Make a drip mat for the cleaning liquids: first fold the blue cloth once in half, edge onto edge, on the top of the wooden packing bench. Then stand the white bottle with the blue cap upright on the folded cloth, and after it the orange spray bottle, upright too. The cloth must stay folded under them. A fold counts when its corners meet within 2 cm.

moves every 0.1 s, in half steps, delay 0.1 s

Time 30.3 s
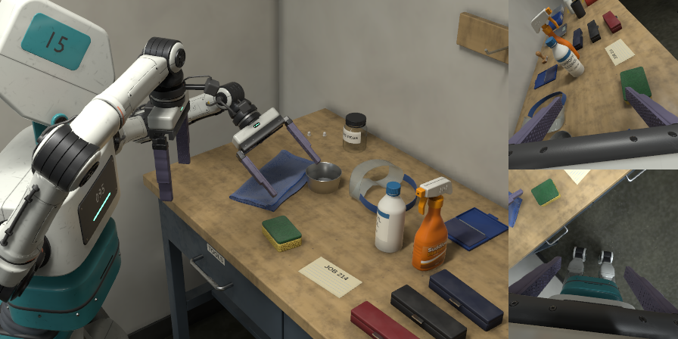C531 R456700569500600500482500402128e423646503 L524744636563557447424532444128e423739703

L552484460478470505500e546496487
L553482458476470504500e556518471
L556484458476470504500e562536457
L556484458478470503500
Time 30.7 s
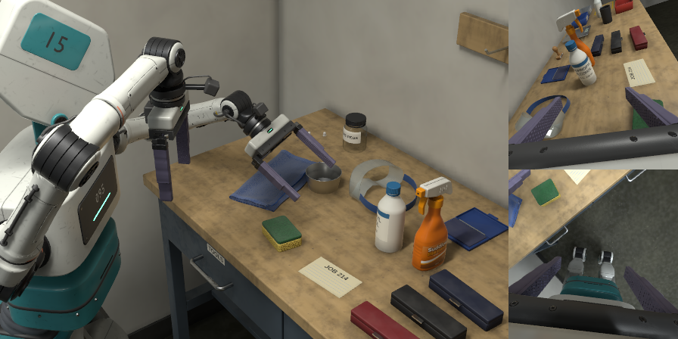C531 R456700569500600500482500402128e423646503 L535741628572551453438518424128e435742698

L553484458479472504500
L549486460479474504500
L538490468483478502500
L523492480489486501500
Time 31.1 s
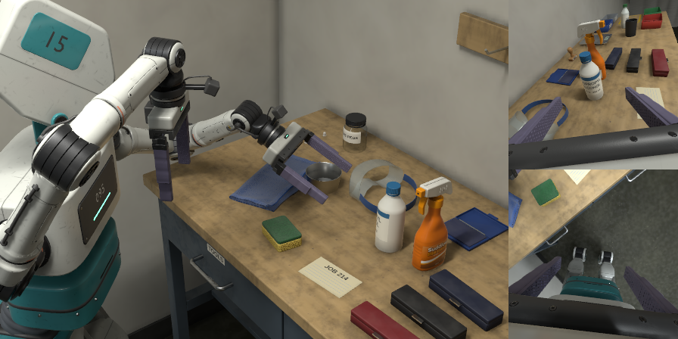C531 R456700569500600500482500402128e423646503 L547738619580546461454503411128e447749686

L512494491494492501500
hold
hold
hold
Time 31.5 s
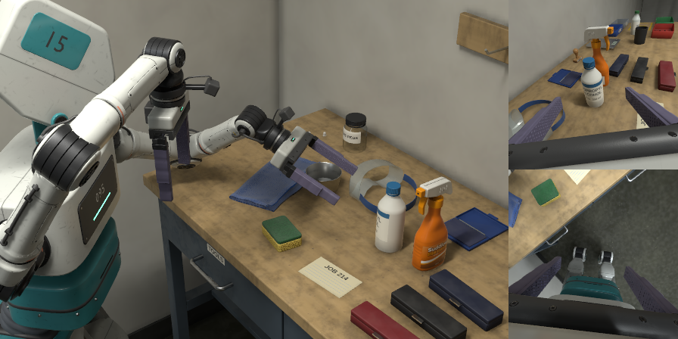C531 R456700569500600500482500402128e423646503 L549737617581545464459500409128e449749683

L524512489503502505500
L550522478505500509500
L573532469506500515500
L581538465508500516464
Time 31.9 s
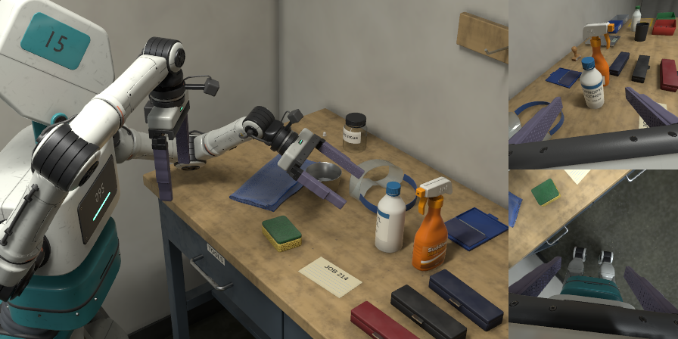C531 R456700569500600500482500402128e423646503 L556740614579550465459500409128e457748675

L580540463507500513500
L572542467505500509500
L561542474
L550538478
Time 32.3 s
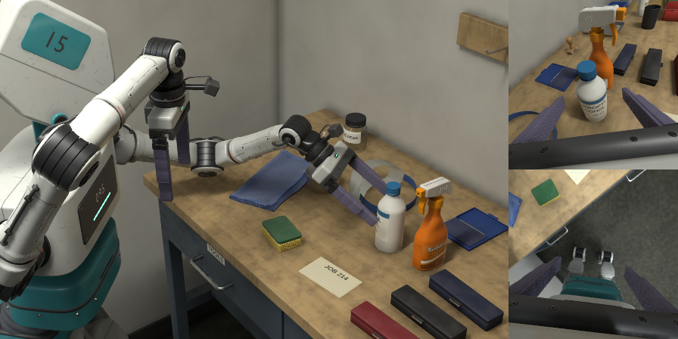C531 R456700569500600500482500402128e423646503 L573749607573559467459500409094e467744662

L539532483
L530524488
L517512495
hold
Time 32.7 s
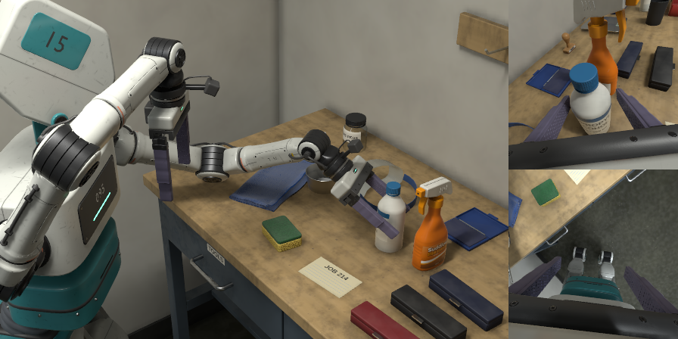C531 R456700569500600500482500402128e423646503 L581755603573559467459500409092e470744657

hold
L500500500500500500463
L500500500
hold
hold
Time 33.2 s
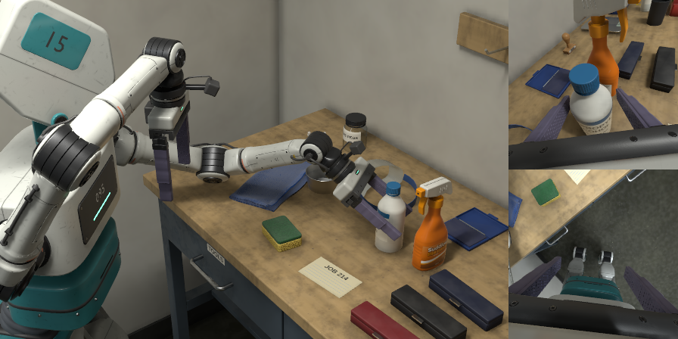C531 R456700569500600500482500402128e423646503 L581755603574559467459500409091e470744657

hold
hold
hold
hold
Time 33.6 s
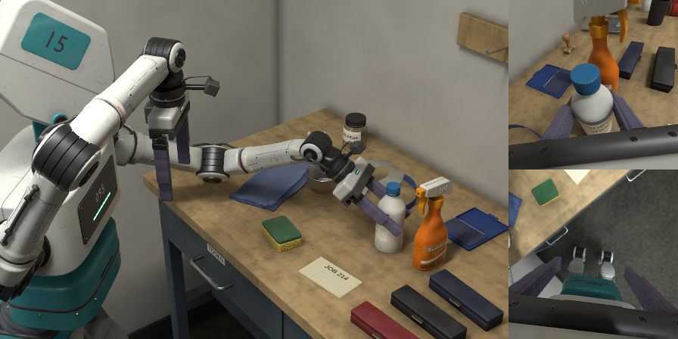C531 R456700569500600500482500402128e423646503 L581755603574559467459500409061e470744657

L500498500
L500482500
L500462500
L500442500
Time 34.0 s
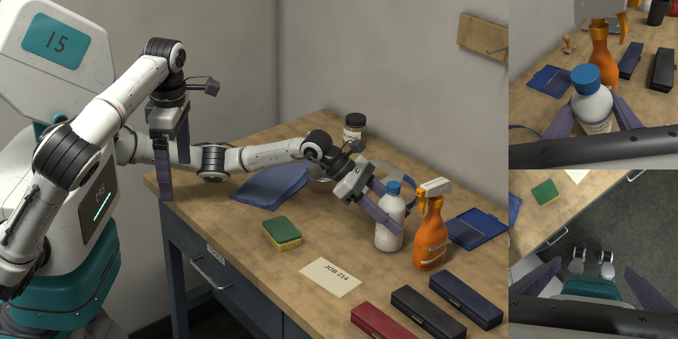C531 R456700569500600500482500402128e423646503 L581751603574559467459500409062e471742657

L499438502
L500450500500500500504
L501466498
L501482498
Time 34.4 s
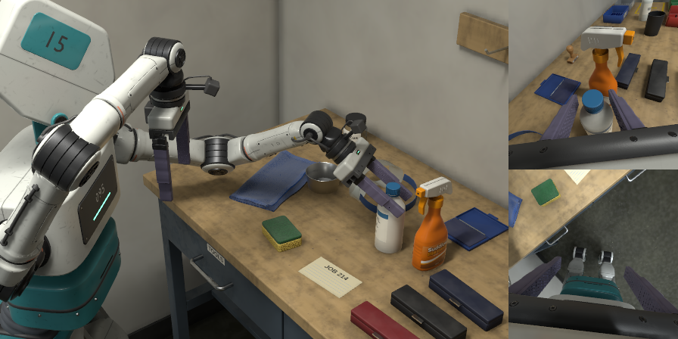C531 R456700569500600500482500402128e423646503 L581741603574559467459500409062e473737656

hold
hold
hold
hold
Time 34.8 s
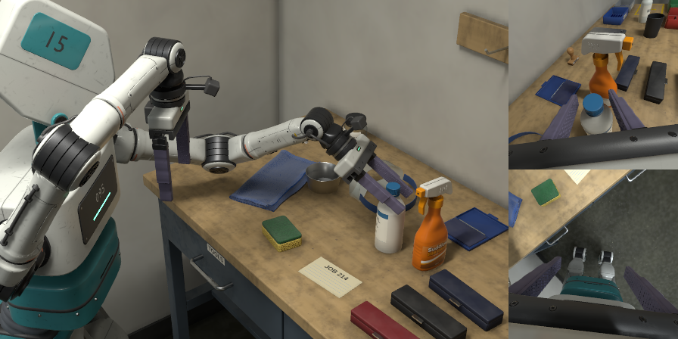C531 R456700569500600500482500402128e423646503 L581740603574559467459500409056e473736656

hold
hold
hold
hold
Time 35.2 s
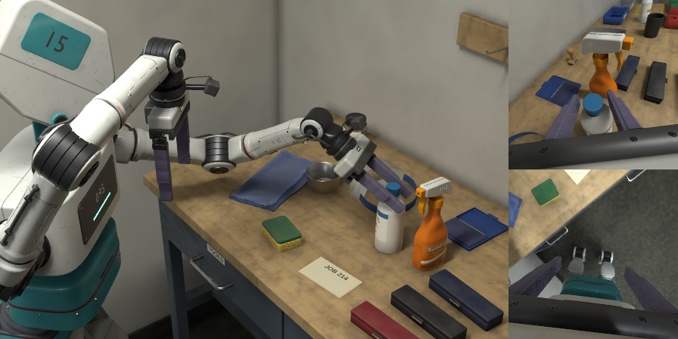C531 R456700569500600500482500402128e423646503 L581740603574559467459500409056e473736656

L500500500500500500536
hold
hold
hold
hold
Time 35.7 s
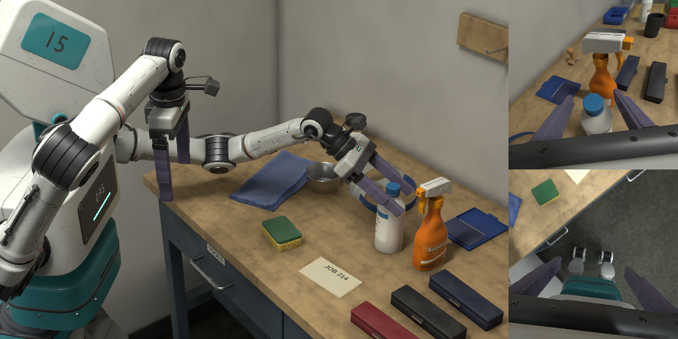C531 R456700569500600500482500402128e423646503 L581740603574559467459500409092e473736656

hold
L500506500
L497526500
L494546501
L494558501
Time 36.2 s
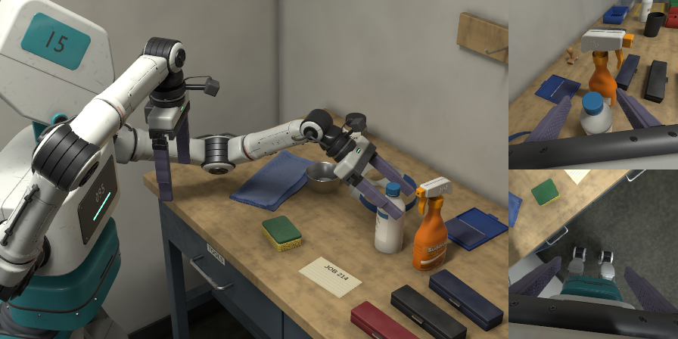C531 R456700569500600500482500402128e423646503 L581743603574559467459500409092e472739657

L494560501
L497550500
L499534502
L499518502
